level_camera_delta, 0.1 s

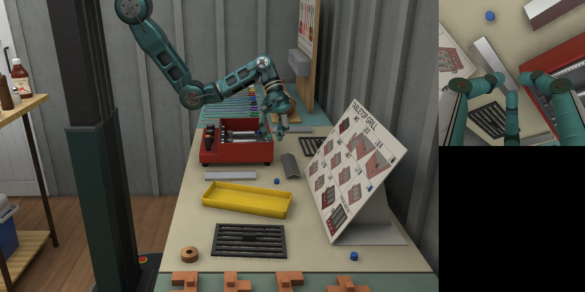R 181 493 1245, 1 100 0, -48 0 88, 24, tips 0 -20 152, 18 10 153, -17 10 153. Base. Camera 627, -1 39 92, 100 3 0

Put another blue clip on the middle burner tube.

R498520447499500500501t500500500i500500500m500500500 B500500500
